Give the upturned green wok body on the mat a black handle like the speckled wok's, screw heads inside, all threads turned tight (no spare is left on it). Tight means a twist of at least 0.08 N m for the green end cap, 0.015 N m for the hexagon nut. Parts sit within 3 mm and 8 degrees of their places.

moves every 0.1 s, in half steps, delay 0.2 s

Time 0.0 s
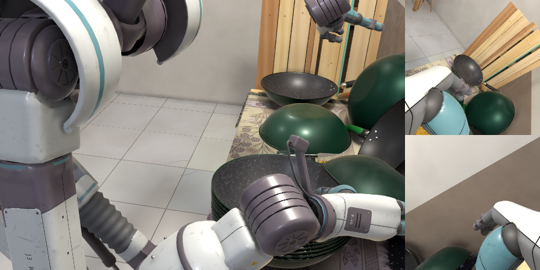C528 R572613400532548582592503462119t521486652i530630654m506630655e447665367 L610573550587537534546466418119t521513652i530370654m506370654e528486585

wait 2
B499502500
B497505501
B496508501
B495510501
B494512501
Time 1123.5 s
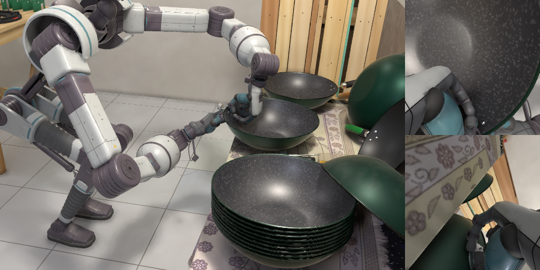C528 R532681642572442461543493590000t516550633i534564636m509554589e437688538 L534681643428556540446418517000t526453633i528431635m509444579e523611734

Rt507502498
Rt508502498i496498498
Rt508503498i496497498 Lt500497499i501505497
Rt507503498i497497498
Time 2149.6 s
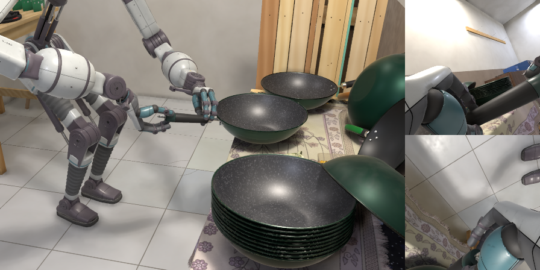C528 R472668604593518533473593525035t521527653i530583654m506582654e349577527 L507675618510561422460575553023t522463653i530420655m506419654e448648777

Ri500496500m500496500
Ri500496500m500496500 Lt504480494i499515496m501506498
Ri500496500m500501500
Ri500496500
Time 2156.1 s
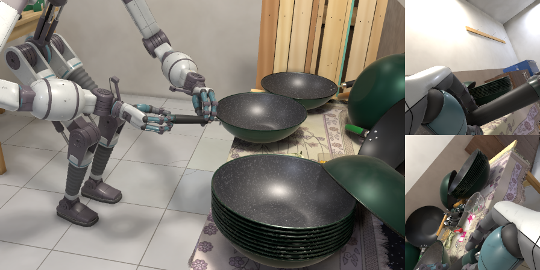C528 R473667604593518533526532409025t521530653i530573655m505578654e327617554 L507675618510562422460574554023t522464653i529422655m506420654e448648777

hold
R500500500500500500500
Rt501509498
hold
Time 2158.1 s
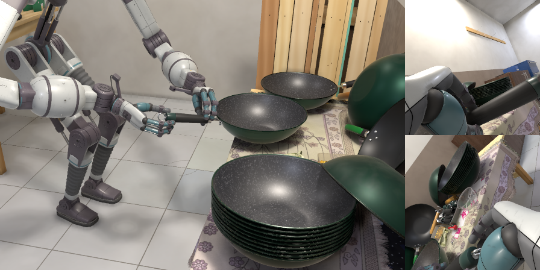C528 R473667604593518533526533409045t521525653i530590655m506590654e327617553 L507675618510561422460575554023t522463653i529420655m506420654e448648777

Rt500501500
Rt500501500
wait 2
R500500502463492487500
R501498504425484472500
R499498506412482467500e507518513
R499498504412482467500
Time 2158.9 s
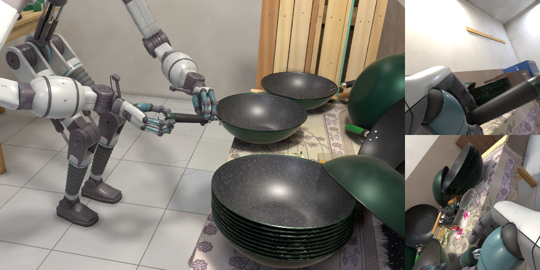C528 R473667604592519533531513406045t521525653i530590655m506590654e327619555 L507675618510561422460575554023t522463653i529420655m506420654e448648777

R499500504411482465500
R499502504411482465500e529500490
R499500504412482467500
R500500502412482467500
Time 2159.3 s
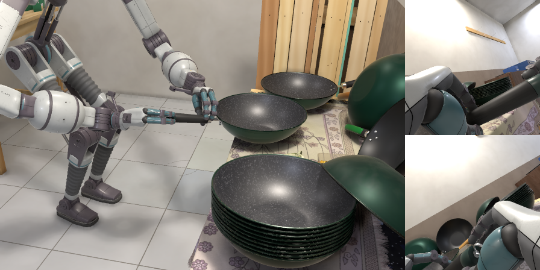C528 R472667605593519533538445425045t521525653i530590655m506590654e331621555 L507675618510561422460575554023t522463653i529420655m506420654e448648777

R498502502410480467500
R498502502410480467500e536474468
R498502502412480467500 Lt503480494m500504499
R500502500412480467500
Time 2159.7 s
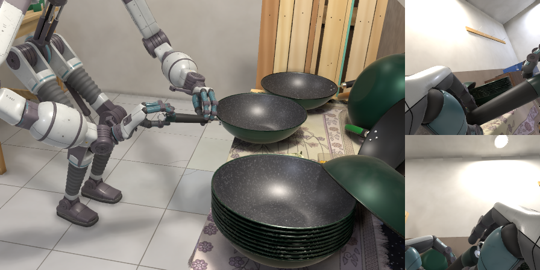C528 R472667606593519532525405482045t521525653i530590655m506590654e337617550 L507675618510561422460575554023t522463653i529420655m506420654e448648777

R500502498410480467500
R500502498410480469500
R500502498410480469500
R500502498410480469500e516440460
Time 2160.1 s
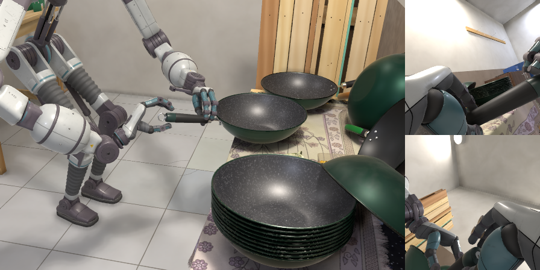C528 R472668606593517532500412548045t521525653i530590655m506590654e342609543 L507675618510561422460575553023t522463653i529420655m506419654e448648777

R499502496410480469500
R499502496410480469500
R499502496410482469500
R501500496410482469500
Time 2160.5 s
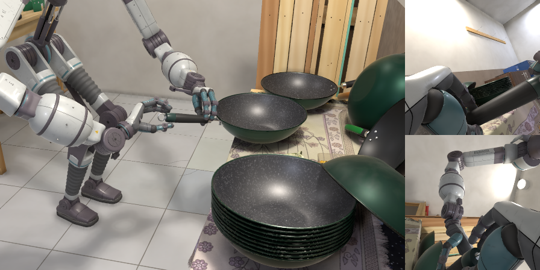C528 R472669606593517533475464590045t521525653i530590655m506590654e344597536 L507675618510561422460575553023t522463653i529420655m506419654e448648777

R499500496413482471500
R499500496417482474500e515434473
R500500498435486480500
R502498498456492486500
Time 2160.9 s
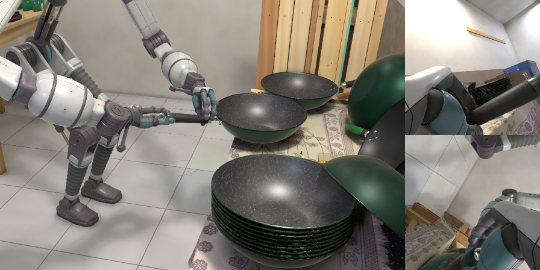C528 R472669605593517533462540583045t521525653i530590655m506590654e344584530 L507675618510561422460575553023t522463653i529420655m506419654e448648777

R500502498465494491500
R500502498467494490500
R502500498467494490500
R500502498470494492500
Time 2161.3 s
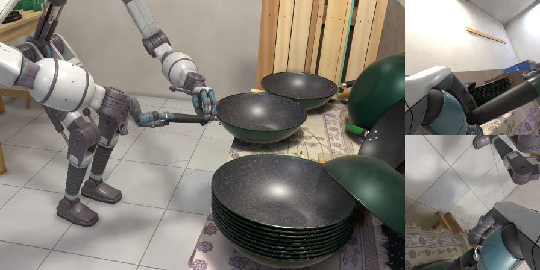C528 R472669605593518533464564567045t521525653i530590655m506590654e348577527 L507675618510561422460575553023t522463653i529420655m506419654e448648777

R500500498476494493500e527470491
R499502496480496494500e515484495
R500500498480496494500
R502500498480496494500
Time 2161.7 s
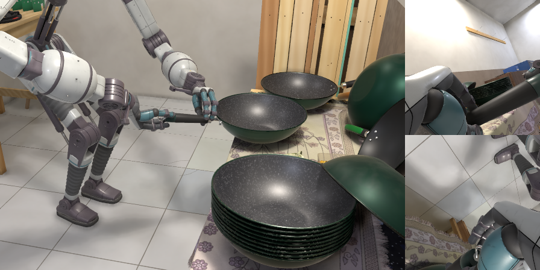C528 R472669605593518534466579552045t521525653i530590655m506590654e353571525 L507675618510561422460575553023t522463653i529420655m506419654e448648777

R502500498480498494500
R500502498482498493500
R500500498482498493500
R502500498480496494500
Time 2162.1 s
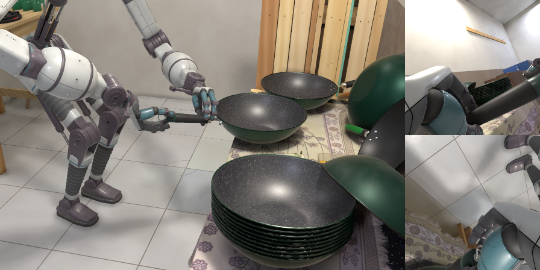C528 R472669605592518534470588538045t521525653i530590655m506590654e351573526 L507675618510561422460575553023t522463653i529420655m506419654e448648777

R502500498480496494500
R502498500487498495500
hold
hold
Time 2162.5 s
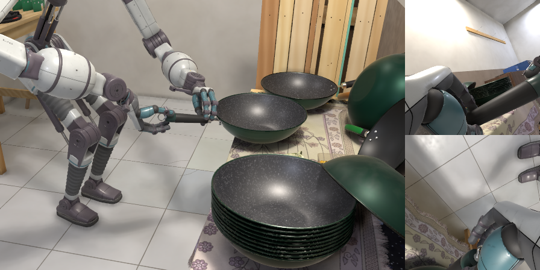C528 R472668604592518534472593526045t521525653i530590655m506590654e349577527 L507675618510561422460575553023t522463653i529420655m506419654e448648777

hold
Rt500501500 Lt502480494
Rt500505500i500496500m500496500
Ri500495500m500495500
Rt500501500i500495500m500495500
Rt500499500i500495500m500495500
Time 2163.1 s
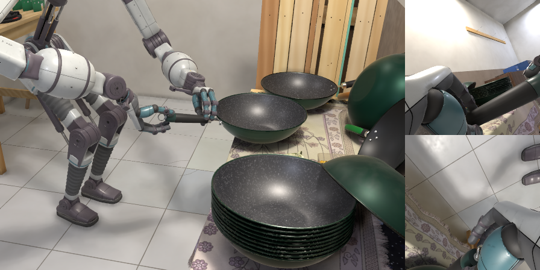C528 R472668604592518534473593525041t521527653i530589655m506588654e348577527 L507675618510561422460575553023t522463653i529420655m506419654e448648777

Ri500495500m500495500
Ri500495500m500495500
Ri500495500m500495500
Ri500495500m500495500
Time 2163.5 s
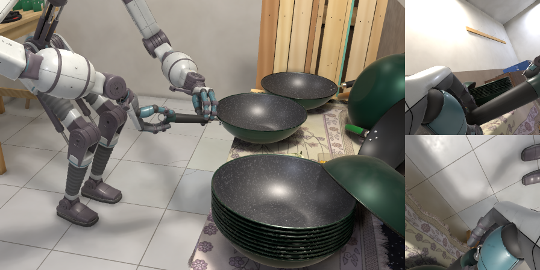C528 R472668604592518534473593525035t521526654i530582655m506582654e348577527 L507675618510561422460575553023t522463653i529420655m506419654e448648777

Ri500495500m500495500
Ri500495500m500495500
Ri500495500m500495500
Ri500495500m500501500
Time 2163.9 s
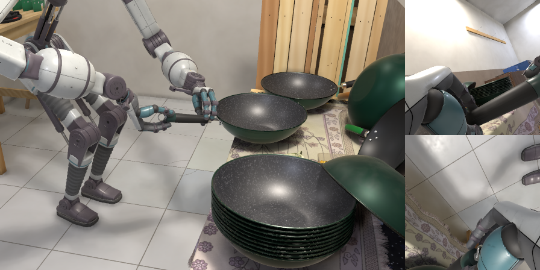C528 R472668604592518534473593525030t521526654i530576655m506577655e348577527 L507675618510561422460575553023t522463653i529420655m506419654e448648777

Rt500505500i500499500m500499500
Rt501509499i500498499m500498499
Rt501511498i500496498m500496499
hold
hold
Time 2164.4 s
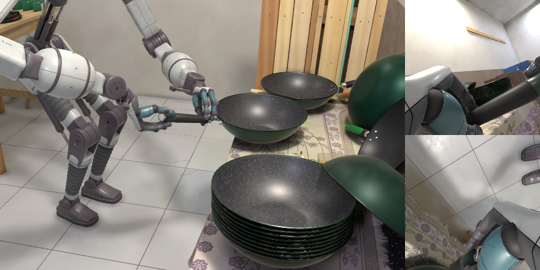C528 R472668604592518534473593525027t521528654i530574655m505575655e348577527 L507675618510561422460575553023t522463653i529420655m506419654e448648777

R500502500509502502500
R500502500516504507500
R500500500520504508500
R500500502520502506500
R500500502520502506500
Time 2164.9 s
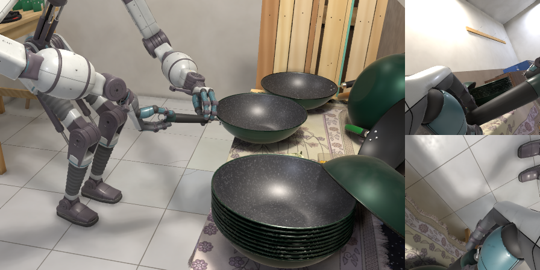C528 R472668604593518533470589534026t521528653i530574655m505575655e350574526 L507675618510561422460575553023t521463653i529420655m506419654e448648777

R498500502518504507500
R500500500518504507500
R500502500520502508500
R500500502520502508500
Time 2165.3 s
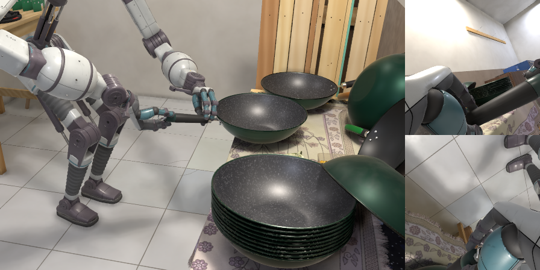C528 R472669605593518533468583546026t521528653i530574655m505575655e354570525 L507675618510561422460575553023t521463653i529420655m506419654e448648777

R500500502520504506500t501510498i500495498m501496498
R498500502520504506500
R498498502518504507500t501508499i500496499
R500498502518504507500
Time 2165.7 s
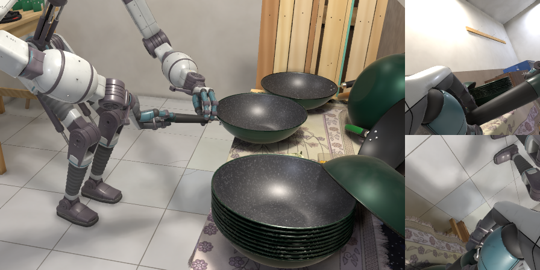C528 R472669605593518533465574557026t521528653i530574654m506575655e351573526 L507675618510561422460575553023t521463653i529420655m506419654e448648777

R500500502522504506500
R500500502535506511500
R500500502548508517500
R501500504557512519500
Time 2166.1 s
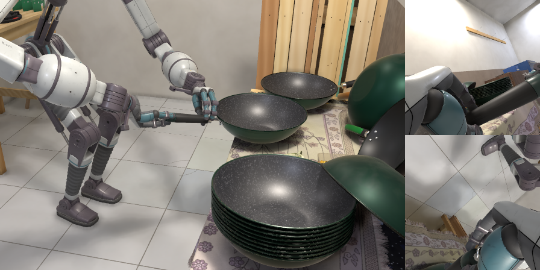C528 R472669605593518533463562569027t521528653i530574655m506575655e347579528 L507675618510561422460575553023t521463653i529420655m506419654e448648777

R500498502561512520500t501510498i499495498
R500498502564512522500t502511498i499494498m500495498
R502498502566512522500
R500500502566514522500i500494498
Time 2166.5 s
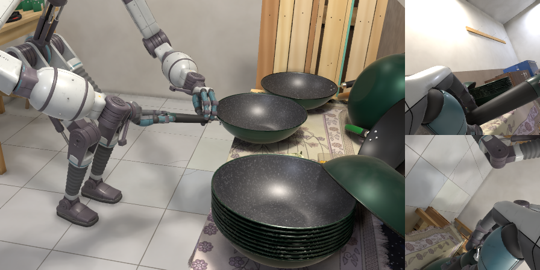C528 R472669605592519533463521590026t521528653i530574654m506576655e344588532 L507675618510561422460575553023t522463653i529420655m506419654e448648777

R500500502566514524500
R500498502566512524500e504542522
R502498502564512522500
R502500502564514522500
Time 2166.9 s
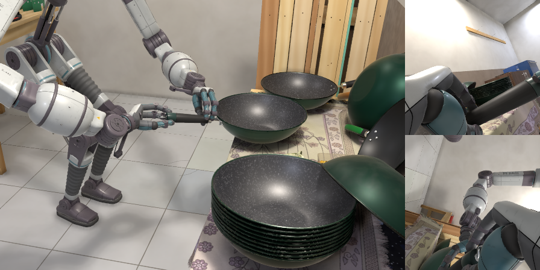C528 R472668606592519533473470591025t520529653i530572654m506577655e344598536 L507675618510561422460575553023t522462653i529419655m506419654e448648777

R500500502564514522500
R502498500552512516500i500498499m500492497
R502498500535508511500
R502500500524506507500
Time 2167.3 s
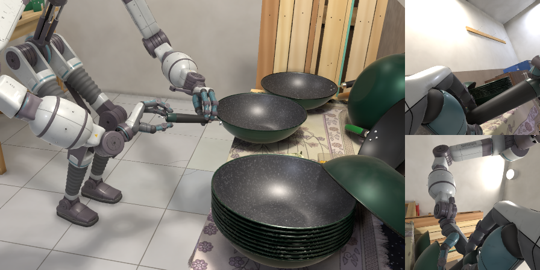C528 R472668606592519534489428569023t521530653i530569653m506577655e343606541 L507675617510561422460575553023t522462653i529419655m506419654e448648777

R502498500522504506500
R500500500522504508500
R500500500522506508500e499508504 Lt501482494i500517494m501506498
R502498500533508512500
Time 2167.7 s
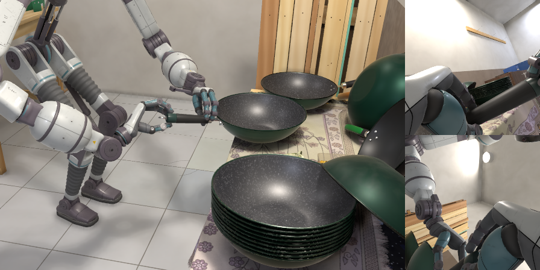C528 R472668606592518534497416554021t522531653i530569653m506577655e342609543 L507675617510561422460575553023t522462653i529419655m506419654e448648777

R502498500551510518500
R500498500560512523500t499505499i500499500
R500498500564514524500
R502500500564514524500t499503500i500498500m501491497
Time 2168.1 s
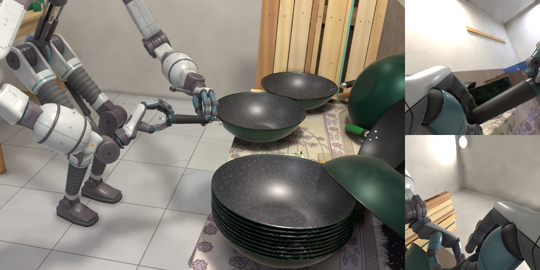C528 R472667606592518534512403520017t523535652i530569653m506576655e341614546 L507675617510562422460574553023t522462653i529418655m506419654e448648777

R500502500564514524500
R500502500564514524500e482518520
R500502500564514524500t500504499m500496499
R500502500564514524500m499497499 Lt501479494i501515496m500503499
